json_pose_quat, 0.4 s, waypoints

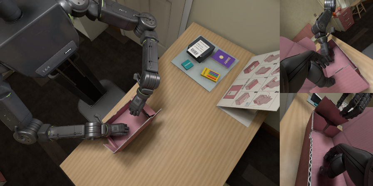R 445 -35 794, 1 3 -100, 63 78 3, 24, tips 14 24 103, 17 60 105, 4 62 105, -10 64 102, -23 66 92. L 455 98 916, 0 0 -100, -3 100 0, 37, tips 13 -12 105, 18 -62 106, 4 -62 105, -10 -63 103, -23 -65 92. Base. Camera 656 -3 1669, -30 21 -93, 73 67 -8
{"right": {"position": [0.445, -0.035, 0.794], "rotation": [0.002, 0.332, 0.943, 0.014], "gripper": 0.024, "thumb": [0.014, 0.024, 0.103], "index": [0.017, 0.060, 0.105], "middle": [0.004, 0.062, 0.105], "ring": [-0.010, 0.064, 0.102], "little": [-0.023, 0.066, 0.092]}, "left": {"position": [0.455, 0.098, 0.916], "rotation": [0.001, 0.013, -1.000, -0.001], "gripper": 0.037, "thumb": [0.013, -0.012, 0.105], "index": [0.018, -0.062, 0.106], "middle": [0.004, -0.062, 0.105], "ring": [-0.010, -0.063, 0.103], "little": [-0.023, -0.065, 0.092]}, "base": [0.000, 0.000, 0.000]}

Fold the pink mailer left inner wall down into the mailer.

{"right": {"position": [0.443, -0.039, 0.781], "rotation": [-0.001, 0.331, 0.944, 0.003], "gripper": 0.052, "thumb": [0.010, 0.001, 0.105], "index": [0.018, 0.065, 0.106], "middle": [0.003, 0.067, 0.107]}, "left": {"position": [0.457, 0.100, 0.940], "rotation": [-0.006, 0.033, -0.999, 0.039], "thumb": [0.012, -0.012, 0.104], "index": [0.017, -0.063, 0.106], "little": [-0.023, -0.065, 0.091]}}
